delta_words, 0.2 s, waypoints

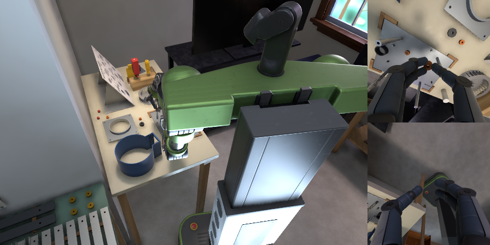R 337 927 1003, 0 100 0, 90 0 -44, 24, tips 0 -21 146, 12 20 147, -12 20 147. L -150 927 1036, 0 100 0, -77 0 64, 7, tips 0 13 145, 12 -10 146, -12 -10 146. Base. Camera 1867, 0 71 70, 100 -1 0

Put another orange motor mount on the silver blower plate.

R right 0 close 1t500500500i500500500m500500500 L right 30 up 29 away 25 cw 11 close 7t500492497i500506498m500506498
